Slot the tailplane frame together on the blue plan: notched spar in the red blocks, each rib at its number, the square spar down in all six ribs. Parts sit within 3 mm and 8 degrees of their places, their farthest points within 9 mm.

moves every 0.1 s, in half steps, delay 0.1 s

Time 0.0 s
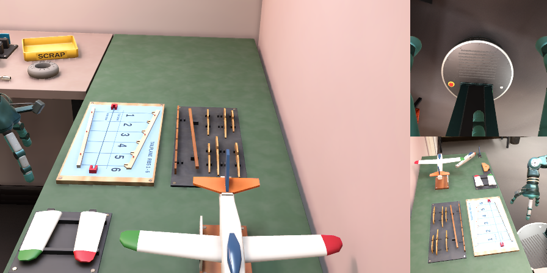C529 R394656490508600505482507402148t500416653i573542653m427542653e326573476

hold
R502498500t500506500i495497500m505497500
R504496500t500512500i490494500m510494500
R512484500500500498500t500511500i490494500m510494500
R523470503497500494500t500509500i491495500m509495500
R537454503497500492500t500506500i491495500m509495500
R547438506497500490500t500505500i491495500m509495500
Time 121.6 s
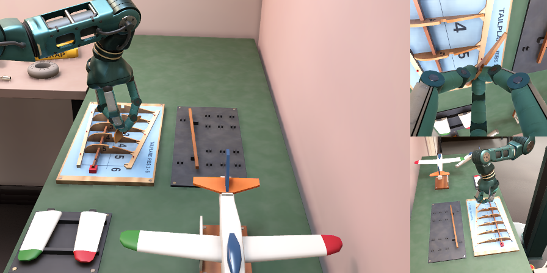C529 R458631493522596483581472448000t500489652i506503651m495503651e402574461

R487502479502546520500
R487504479504544520500
R487506479505544522500
R485506478505544522500
R487504477505544522500
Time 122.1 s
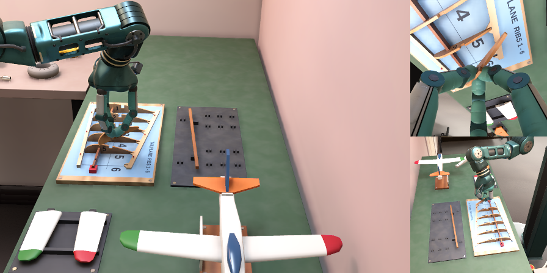C529 R453632488496598482556488418000t500489652i506503651m495503651e404573460

R485506478505544522500
R487506477505544522500
R487504479507542521500
R488506481506540519500
R490510487506532515500
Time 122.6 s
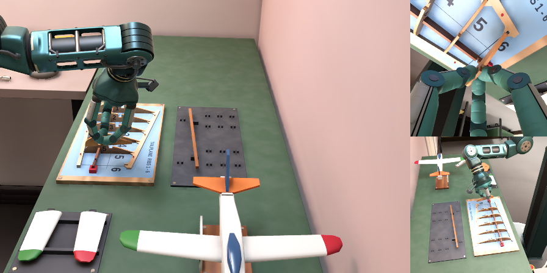C529 R449634483471596495519500402000t500489652i506503651m495503651e404573459

R493516491503522512500
R497522494503512506500
R500526498500506502500
R500522500
R500516500500500500500
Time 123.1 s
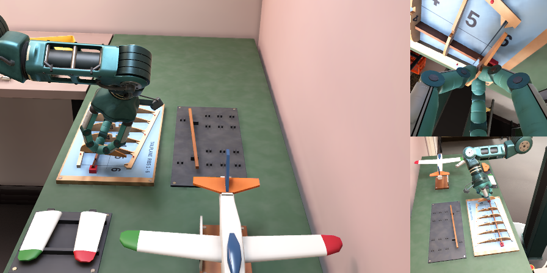C529 R447638481462592504500505400000t500489652i506503651m495503651e404573458

R500510500
hold
hold
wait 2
R500500502500498498500
R500500502498496498500
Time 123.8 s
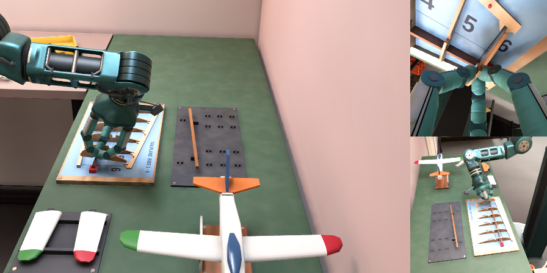C529 R447641481462592504500505400000t500489652i506503651m495503651e405573458

R500502502
R502504500
R502506500
R500506500
R500506500
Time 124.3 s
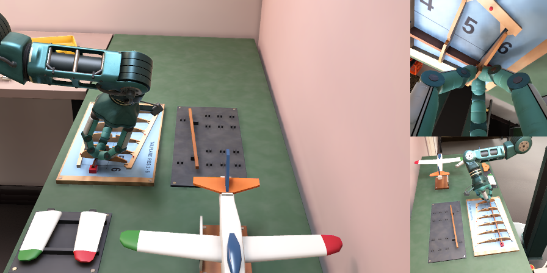C529 R447641481463593503502504400000t500489652i506503651m495503651e405573458

R500506500
R500506500500500498500
R500506500
R498508500
R498508500
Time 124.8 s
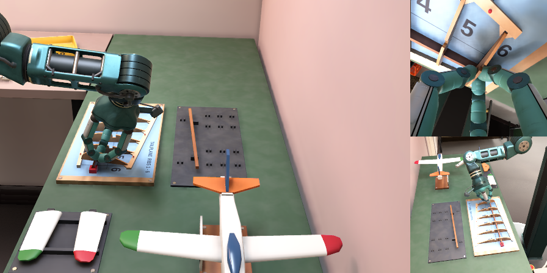C529 R447643481463593503502504400000t500489652i506503651m495503651e405573458

R498508500
hold
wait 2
R500502500
R502500500t500518490i479488484m520488485
Rt500506497i492496496m507496496
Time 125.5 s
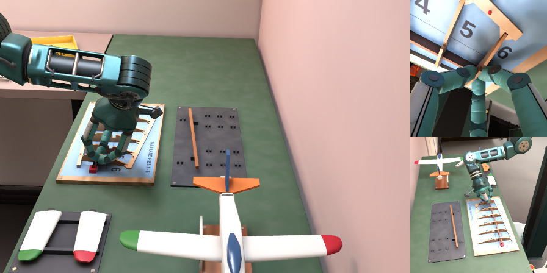C529 R447644481463593503502504400000t500489652i506503651m495503651e405573458

Rt500499500i501500500m499500500
R502500500t500499500
Rt500499499i501501499m499501499
Rt500499499i502501499m498501499
Rt500497500i503502500m497502500
Rt500497500i503502500
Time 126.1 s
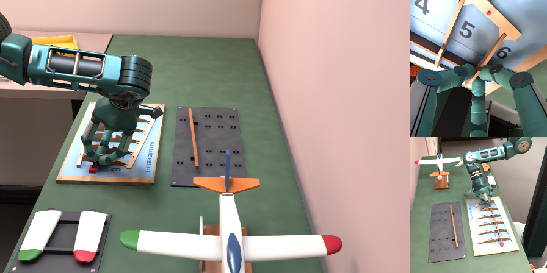C529 R447644481463593502502504400005t500486652i508505651m492504651e405573458

hold
Rt500501500i503502501m497502501
Rt500501500i503502501m497502501
Rm497502501
Rt500499500i502501500
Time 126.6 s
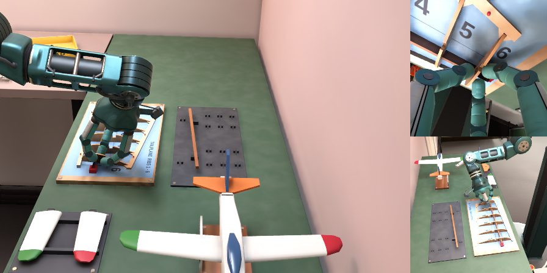C529 R447643481463593502502504400014t500484652i513507652m488507652e405573458

hold
Rm499501500
hold
R502500500
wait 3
R500494500
R500486500
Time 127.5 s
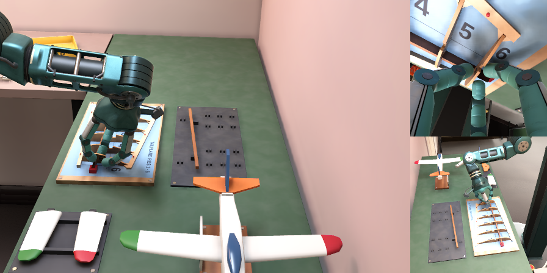C529 R448643481463593502502504400016t500483652i514508652m486508652e406573459

R498478500
R498476500t500502500i498499500m501499500
R500484500500500496500t500504500i497498500m503498500
R498494502501500492500
R499498504500500486500t500504500i497498500m503498500
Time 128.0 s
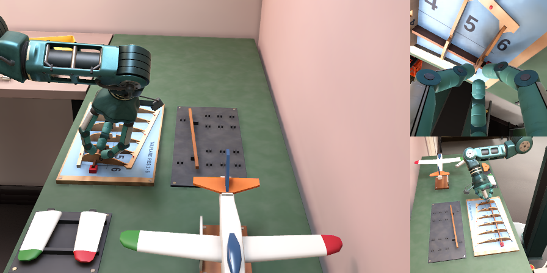C529 R448639481465594502502503400012t500486652i512507652m487507652e404573458

R497498504500500482500t500502499i497498498m503498498
R497500504501500478500t500510495i487493493m512493493
R497500506501500476500t500501499i498499499m502499499
R497500506501500476500t500507497i491495495m509495495
R497500506501500478500t500501500i498499499m502499499
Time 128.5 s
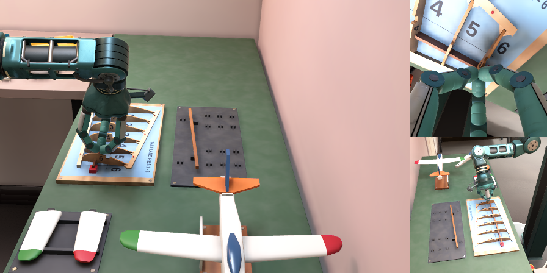C529 R447639483483599503503504400001t500491650i507504650m493504650e394574458

R497500504500500484500t500503499i496498498m504498498
R498500502500500488500t500498502i503502503m497502503
Rt500499501i501500501m499501501
Rt500501500i499499500m501500500
Rt500499501i501501501m499500501
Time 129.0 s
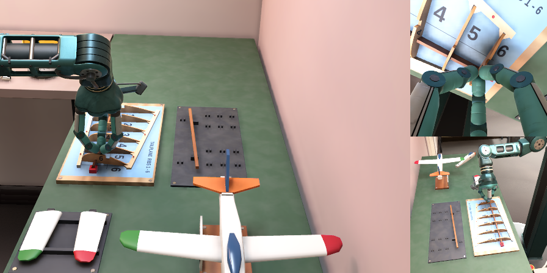C529 R447639483495600504503504400002t500491652i508504651m492505651e386573457

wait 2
R498506500
R498510500
R496512500
R496512500
R496512500
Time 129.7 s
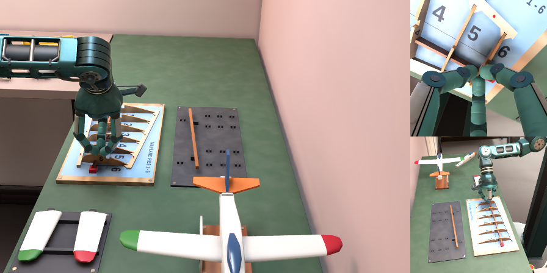C529 R447640483495600504503504400004t500489653i509505653m492505652e386573457

R498512500
R498512500m498501501
R498514498
R498516498
R498516500m498501502
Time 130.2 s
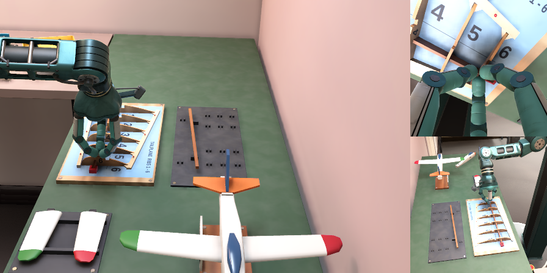C529 R446641483495600504503504400004t500489653i509505652m491505651e386573457

hold
Rm498501503
hold
hold
R498512500m497502503
R498506500t500497500i504502501m494503503
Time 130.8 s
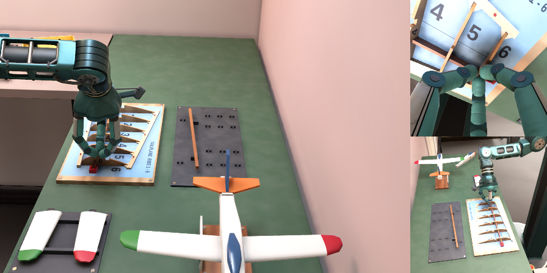C529 R446641483495600504503504400004t500489653i509505652m492505651e386573457

R498496502t500491500i510506501m488507503
R500486504t500490500i513507501m484509503
R511480507500502500500i508505500m486508501
R524482515500506500500i502501500m497502499
R544490527498512500500m502499499
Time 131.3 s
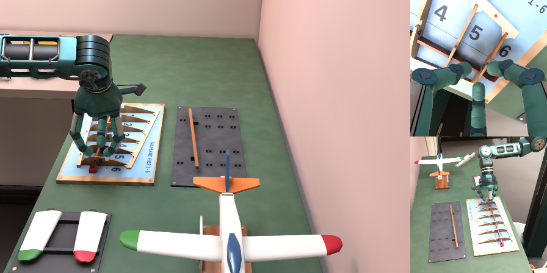C529 R447639484495600503503504400029t500480653i519511653m479512654e386573457

R563496538498516500500m504498499
R579500549498520500500
R588500556496524500500
R590500557496524500500
R590498557498524500500
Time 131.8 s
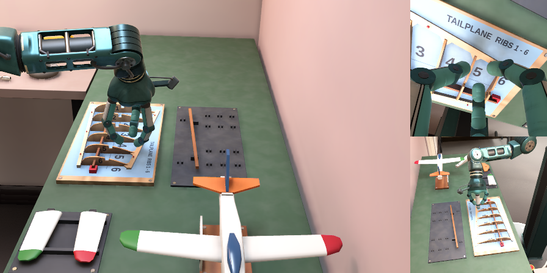C529 R464638495494600501487501401027t500479653i518511653m481511653e402574459

R590498559498524500500
R590500557498524500500
R583500552498522498500
R572500545498520498500
R553500534498514498500
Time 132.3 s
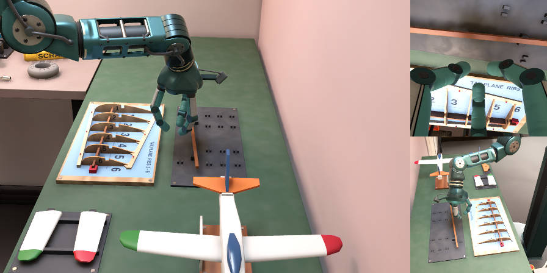C529 R488638510493600500466498406027t500479653i518511653m481511653e425568469

R535502522500510500500
R517506510
R506508503
R500508500
R500504500
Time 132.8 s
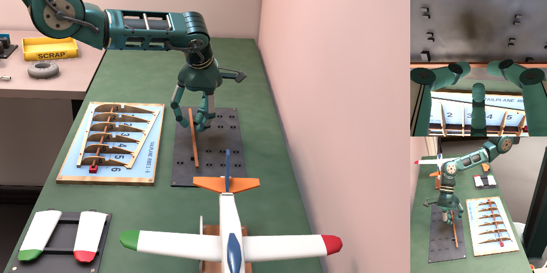C529 R496639515493600500458497409027t500479653i518511653m481511653e434564474

R500504500
R500502500
hold
hold
R500508500
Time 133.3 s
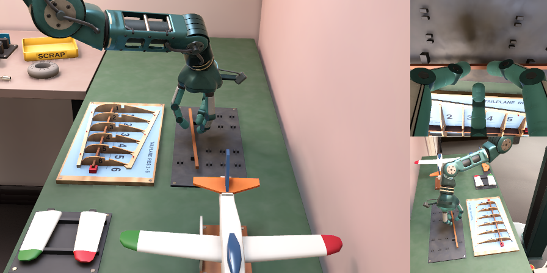C529 R496640515493600500459497409027t500479653i518511653m481511653e435564474

R498514502
R499518504
R500520504
R500520502
R500520500
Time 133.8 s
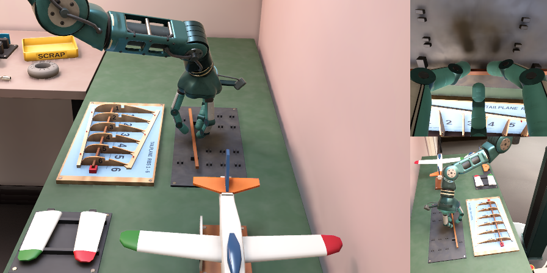C529 R496644516493600500459497409027t500479653i518511653m481511653e436563475

R500516500
R500510500
hold
hold
Rt500503500i497498500m503498500
Rt500506500i495497500m505497500
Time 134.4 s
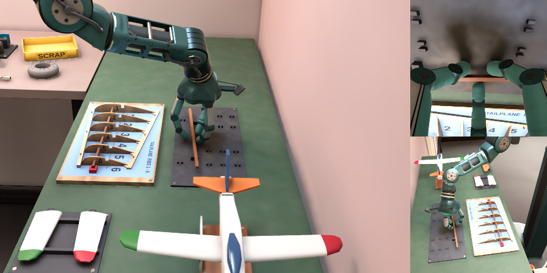C529 R496647516493600500459497409027t500479653i518511653m481511653e437562475

Rm505497500
Rt500506500i495497500m506497500
Rt500506500i495497500m506497500
Rt500506500i495497500m506497500
Rt500501499i494497499m501499499
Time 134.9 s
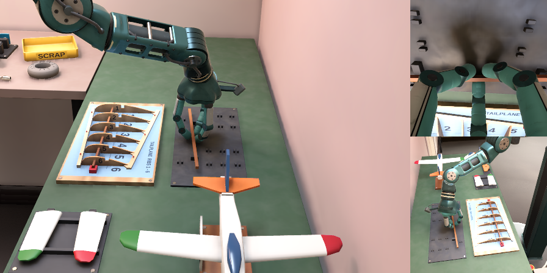C529 R496647516493600500459497409011t500487653i512507653m487507654e437562475

Ri494496499
Ri493496499
Rt500504499i496497497m507496497
Rt500509496i490494493m514492493
Rt500513494i484491488m520489489
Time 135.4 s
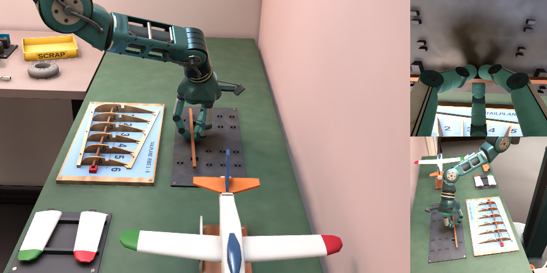C529 R496647516493600500459497409007t500489652i508504653m487508653e437562475

Rt500513493i483490488m521488487
hold
hold
R500494500
R500486500
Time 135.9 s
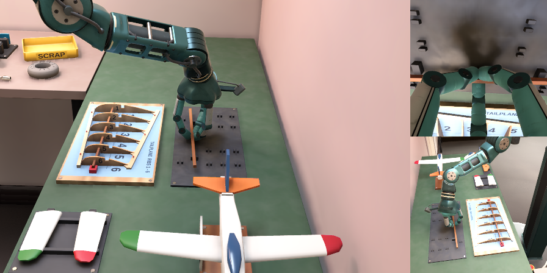C529 R496647516493600500459497409003t500492651i506504652m488507653e437562475

R500476500
R498470500
R490468499
R480470499
R459478497500502502500
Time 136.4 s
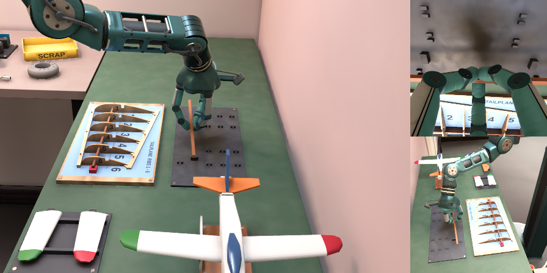C529 R495640516493600500459497409003t500492651i506504652m488507653e434564474

R437488496
R415494497502504502500
R401498494502504504500
R393500495502504504500
R395502495502502504500
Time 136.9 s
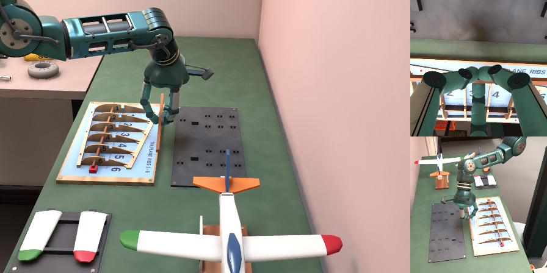C529 R475637515492600501456498410003t500492651i506504652m488507653e416571468

R403502494502502504500
R417502494502502504500
R439504498
R462508499500502502500
R480512501
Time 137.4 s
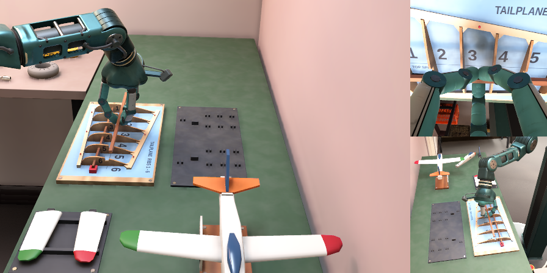C529 R453638514490599503455499411003t500492651i506504652m488507653e398574458

R492514501
R500510500
R502506500
R500504500
hold
